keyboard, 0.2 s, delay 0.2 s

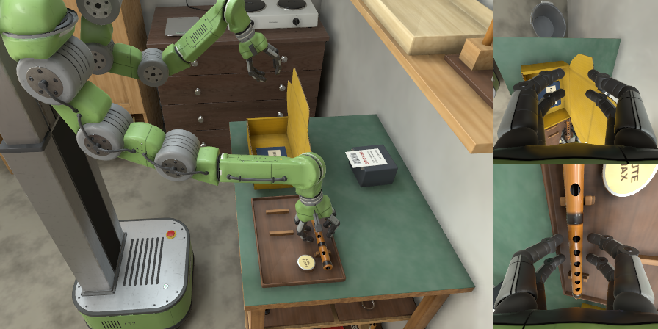R 200 867 649, 24 97 2, -97 24 -8, 35, tips 18 -26 147, 18 26 147, -18 25 146, -18 -26 147. L 75 646 1150, 50 86 5, 86 -50 7, 34, tips 18 25 147, 18 -25 147, -18 -25 147, -18 25 146. Base. Camera 894, 0 68 73, 100 0 0

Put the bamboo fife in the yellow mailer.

R> x9 thumb 0 5 0 index 0 -5 0 middle 0 -5 0 ring 0 5 0
